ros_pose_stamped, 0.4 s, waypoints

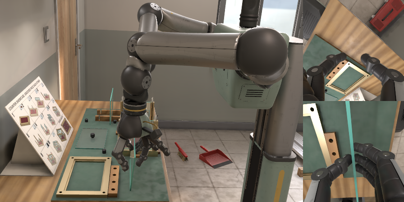R 447 102 124, 1 0 -100, -100 0 -1, 0, tips 0 -9 144, 23 7 146, 0 6 147, -23 7 146. L 457 386 218, 0 -1 -100, 82 57 0, 26, tips 0 23 145, 23 -102 129, 0 -21 146, -23 -99 132. Base. Camera 476 1161 656, -7 -95 -32, -100 6 5
right_pose: {position: {x: 0.4473, y: 0.1017, z: 0.1242}, orientation: {x: -0.706, y: 0.708, z: -0.004, w: 0.002}}
right_gripper: {position: 0.0000}
right_thumb: {thumb_x: 0.0000, thumb_y: -0.0094, thumb_z: 0.1442}
right_index: {index_x: 0.0230, index_y: 0.0065, index_z: 0.1460}
right_middle: {middle_x: 0.0000, middle_y: 0.0063, middle_z: 0.1469}
right_ring: {ring_x: -0.0230, ring_y: 0.0068, ring_z: 0.1460}
left_pose: {position: {x: 0.4573, y: 0.3858, z: 0.2183}, orientation: {x: 0.464, y: 0.886, z: -0.002, w: 0.003}}
left_gripper: {position: 0.0257}
left_thumb: {thumb_x: 0.0000, thumb_y: 0.0228, thumb_z: 0.1447}
left_index: {index_x: 0.0230, index_y: -0.1023, index_z: 0.1291}
left_middle: {middle_x: 0.0000, middle_y: -0.0206, middle_z: 0.1463}
left_ring: {ring_x: -0.0230, ring_y: -0.0993, ring_z: 0.1321}
base: {forward: 0.0000, left: 0.0000, turn_left: 0.000}

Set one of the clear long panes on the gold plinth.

right_pose: {position: {x: 0.4471, y: 0.1010, z: 0.2686}, orientation: {x: -0.707, y: 0.708, z: 0.007, w: -0.008}}
right_thumb: {thumb_x: 0.0000, thumb_y: 0.0119, thumb_z: 0.1324}
right_index: {index_x: 0.0230, index_y: -0.0036, index_z: 0.1412}
right_middle: {middle_x: 0.0000, middle_y: -0.0077, middle_z: 0.1409}
right_ring: {ring_x: -0.0230, ring_y: -0.0022, ring_z: 0.1420}
left_pose: {position: {x: 0.4573, y: 0.3859, z: 0.2182}, orientation: {x: 0.464, y: 0.886, z: -0.002, w: 0.003}}
left_thumb: {thumb_x: 0.0000, thumb_y: 0.0224, thumb_z: 0.1446}
left_index: {index_x: 0.0230, index_y: -0.1020, index_z: 0.1293}
left_middle: {middle_x: 0.0000, middle_y: -0.0216, middle_z: 0.1463}
left_ring: {ring_x: -0.0230, ring_y: -0.1032, ring_z: 0.1284}
base: {forward: 0.0000, left: 0.0001, turn_left: 0.000}
